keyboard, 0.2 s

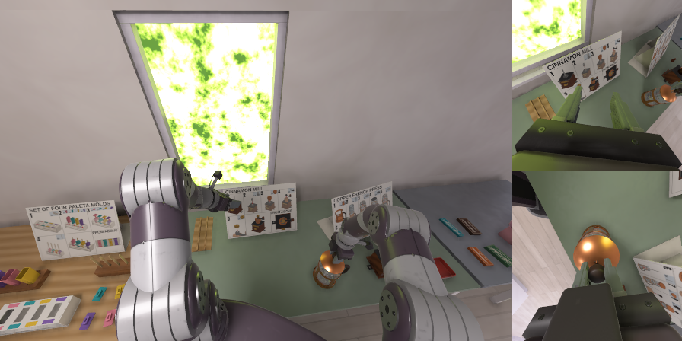R 343 798 363, -1 100 0, 0 0 100, 28. L -100 587 497, 44 72 54, 80 -3 -60, 52. Base. Camera 1869, 0 65 76, 100 0 0

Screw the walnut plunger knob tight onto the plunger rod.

R> f1 e26 x28
